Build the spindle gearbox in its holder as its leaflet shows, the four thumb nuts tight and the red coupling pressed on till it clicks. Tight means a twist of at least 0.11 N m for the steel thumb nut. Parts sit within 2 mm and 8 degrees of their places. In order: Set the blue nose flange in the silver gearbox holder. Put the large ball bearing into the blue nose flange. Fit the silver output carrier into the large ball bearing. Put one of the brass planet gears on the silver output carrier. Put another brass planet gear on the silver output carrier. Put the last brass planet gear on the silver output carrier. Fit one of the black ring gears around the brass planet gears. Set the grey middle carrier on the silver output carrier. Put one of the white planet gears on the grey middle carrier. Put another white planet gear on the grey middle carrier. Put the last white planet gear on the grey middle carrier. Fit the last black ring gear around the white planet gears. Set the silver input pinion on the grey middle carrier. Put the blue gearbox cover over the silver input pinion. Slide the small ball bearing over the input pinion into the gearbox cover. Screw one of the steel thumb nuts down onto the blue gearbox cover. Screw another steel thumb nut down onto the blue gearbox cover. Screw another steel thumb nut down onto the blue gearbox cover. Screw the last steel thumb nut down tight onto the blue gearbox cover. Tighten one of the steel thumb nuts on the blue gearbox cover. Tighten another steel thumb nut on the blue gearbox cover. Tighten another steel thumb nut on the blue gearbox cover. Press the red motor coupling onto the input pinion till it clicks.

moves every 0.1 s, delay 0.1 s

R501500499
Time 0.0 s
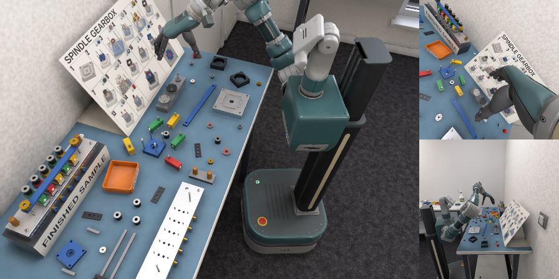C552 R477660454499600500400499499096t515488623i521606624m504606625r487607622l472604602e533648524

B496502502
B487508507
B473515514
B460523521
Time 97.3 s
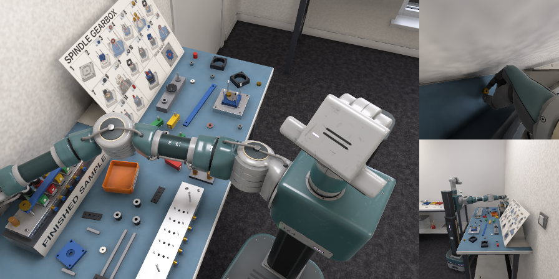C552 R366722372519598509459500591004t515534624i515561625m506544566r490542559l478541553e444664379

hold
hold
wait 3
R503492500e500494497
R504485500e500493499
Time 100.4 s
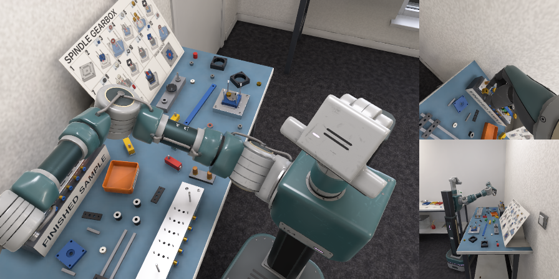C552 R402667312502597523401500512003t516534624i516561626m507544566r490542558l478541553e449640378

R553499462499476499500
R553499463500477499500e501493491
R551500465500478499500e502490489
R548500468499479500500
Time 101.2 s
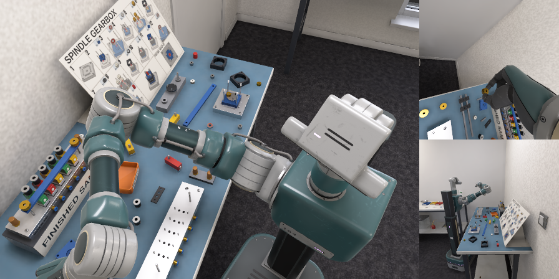C552 R437667286490597521410500456004t515534624i516561625m507545565r490542558l478541552e450634369

R511499494t500503500m500499502r500500501l501499501
R505499498r500500502l501499502
Rm500499502
hold
hold
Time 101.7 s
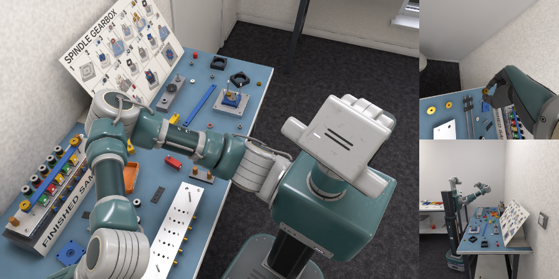C552 R441668284489597520412500452004t515533624i515561625m507543567r490542560l479540554e450633367

hold
Ri500497499m500500501r500499501l500500501 B499500499
Rt500503499m500500502 B494501494
Rr500500501 B483502484
Rt500504499 B470504472
B457507460
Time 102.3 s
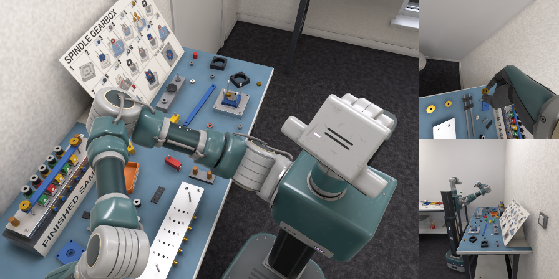C552 R441668287490597521412500453004t515534624i515561625m507543568r490541561l478540555e452633371

Ri500496499 B447509450
B439511442
B434512437
B431513434
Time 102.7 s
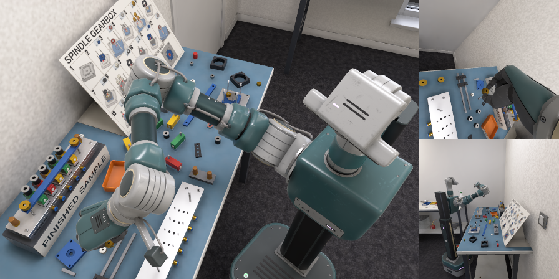C552 R449667318492597521406500465004t515534624i515561625m507543569r490541561l478540555e471633400

B430513433
B432513434
B436512438
B443510445
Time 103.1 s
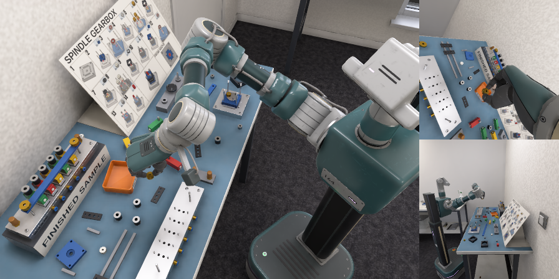C552 R467667360496597522401500483004t515534624i515561625m507543569r490541561l478540555e503633435

B452508454
B462506464
B474504475
B487502487
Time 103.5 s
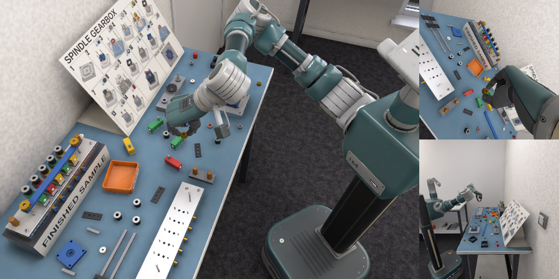C552 R485667387499597523400500496004t515534624i515561625m507543569r490541561l478540555e530633457

B495498492
B493490485
B485481469
B476472452
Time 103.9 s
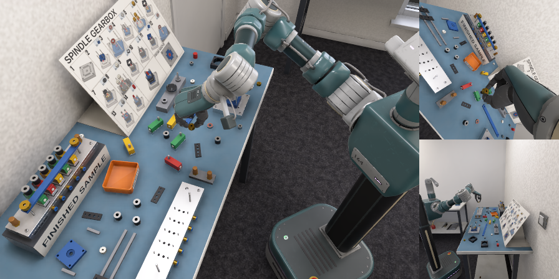C552 R488668394500597523400500500004t515534624i515561625m507543569r490541561l478540555e537633463

B468465438
B463459429
B460456423
B459455421
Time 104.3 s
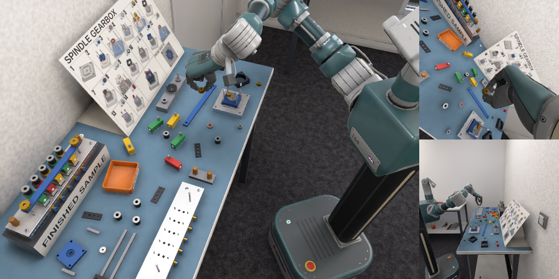C552 R496667434504597522401500516003t515534624i515561625m507543569r490541561l478540555e555633494

B459456422
B462459427
B466463435
B472469445
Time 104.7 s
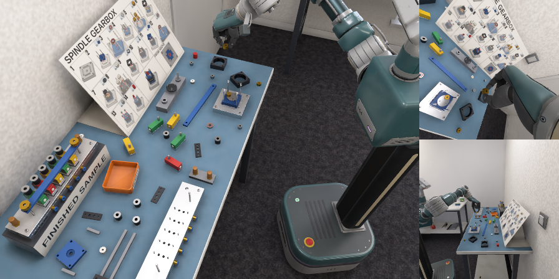C552 R517667485508597521407500536003t515534624i515561625m507543569r490541561l478540555e587633530

B479476458
B487485473
hold
hold
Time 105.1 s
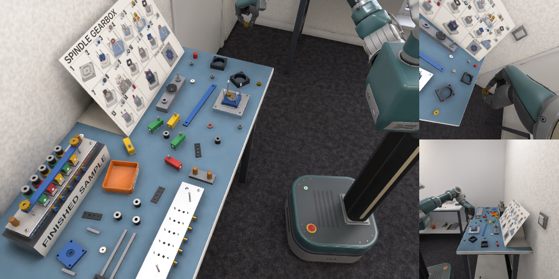C552 R534667511511597520412500548003t515534624i515561625m507543569r490541561l478540555e609633548

hold
hold
hold
hold
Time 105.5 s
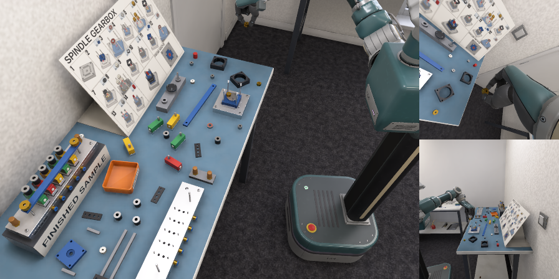C552 R533668510511597520412500548003t515534624i515561625m507543569r490541561l478540555e609633548

hold
hold
R501498498
R501491497500499500500
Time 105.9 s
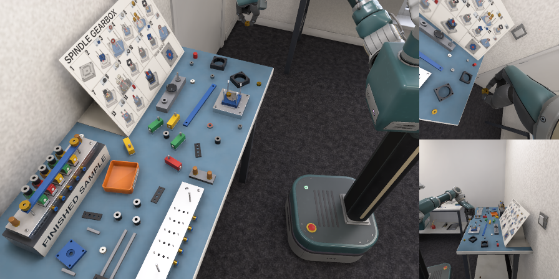C552 R534667511511597520412500548003t515534624i515561625m507543569r490541561l478540555e609633548

R500485493500496500500
R497492481500488500500
R493506469500481500500
R491522459500474500500
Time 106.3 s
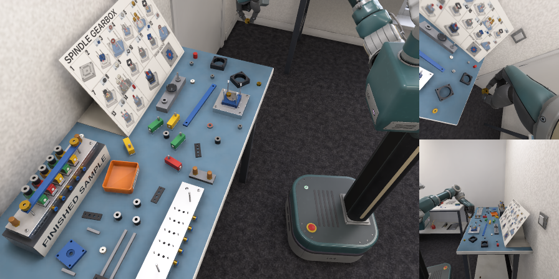C552 R533664509510597520409500542003t515534624i515561625m507543569r490541561l478540555e609632547

R489530453500470501500
R489536450499467501500e486512498
R489537449499466500500t500505499i501495499m500501499r500500499e484512496
R489535450499467500500i501494498l500500499e482513495
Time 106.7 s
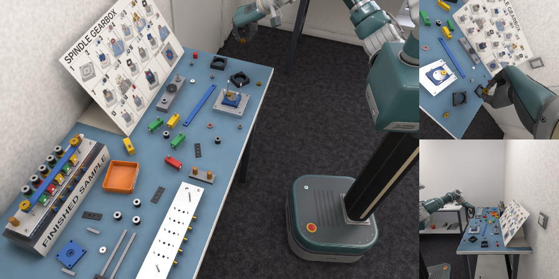C552 R528675491501597523400500504004t515534624i515561625m507543569r490541561l478540555e603635545

R490534453499469501500t500506498i501493498m500501498r500500498e480515493
R491531459499473501500i501494498
R493529466499478501500i501495499
R495525475499484500500t501507498i501494498l501500499
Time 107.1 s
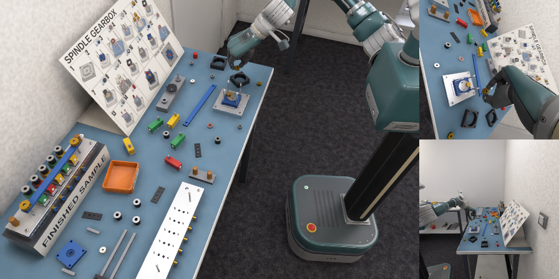C552 R523689473492597522407501462004t515534624i516561625m507545567r490541559l478540554e595639542

R497523483499489500500i501493498m500500499l501501499
R499517490499493500500r499501499
R500512495t501505499i501495499
R501506498t500504499i500496499m500499501r500500501
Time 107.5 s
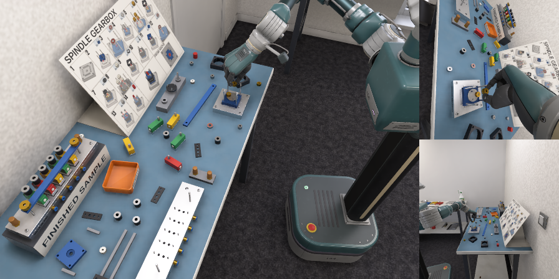C552 R521698465488597520415501447003t515534624i516561625m507545566r490542559l479541553e591644540

R501503499l500499501
hold
Rt501504499m499500501r500500501
hold
